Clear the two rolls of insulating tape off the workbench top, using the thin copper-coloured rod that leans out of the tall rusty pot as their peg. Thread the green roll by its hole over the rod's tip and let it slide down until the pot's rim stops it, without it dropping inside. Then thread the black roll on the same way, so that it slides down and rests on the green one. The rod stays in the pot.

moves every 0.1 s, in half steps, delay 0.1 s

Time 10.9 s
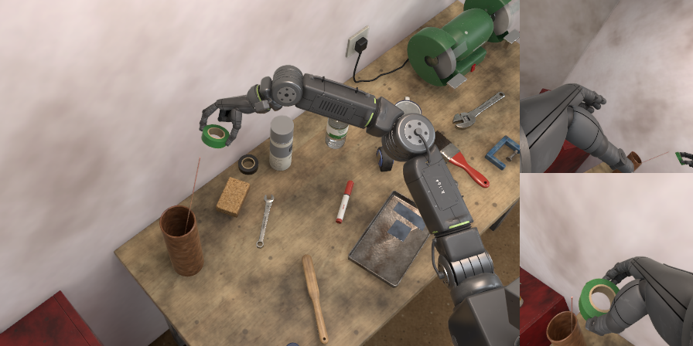C560 R475800451458572445418495557055t513506604i520574605m505574605r492535547l482535542e583794444 L553777290458512590590512541080t513510603i518411604m503411605r489410602l476412586e606827207

hold
hold
hold
R494494485
R483490472
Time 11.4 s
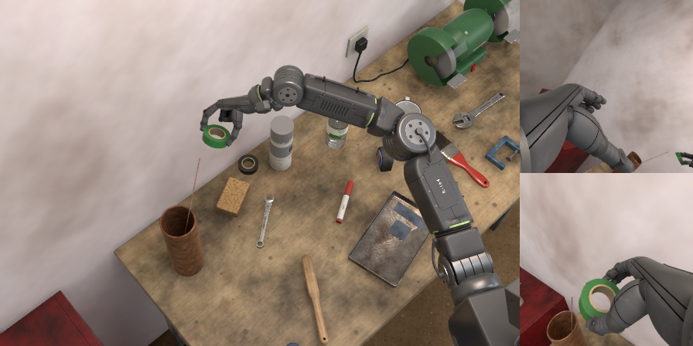C560 R476801451458572445418495557055t513506604i520574605m505574605r492535547l482535542e583794444 L553777290458512590590512541080t513510603i518411604m503411605r489410602l476412586e606827207

R471486457498500501500
R465486447
R466496449
R473510457
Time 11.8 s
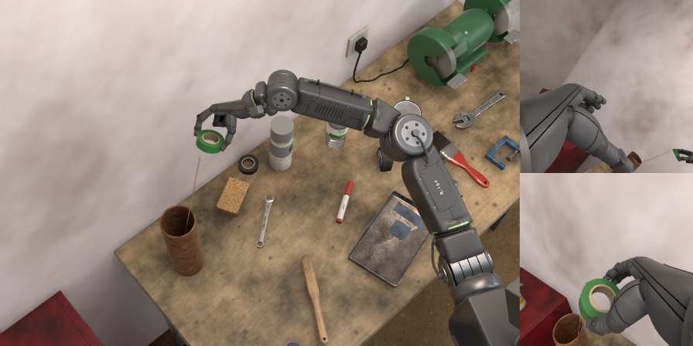C560 R471799445458572445418496557055t513506604i520574605m505574605r492535547l482535542e579790440 L553777290458512590590512541080t513510603i518411604m503411605r489410602l476412586e606827207

R481524471
R489536481
R493542486
R493546488
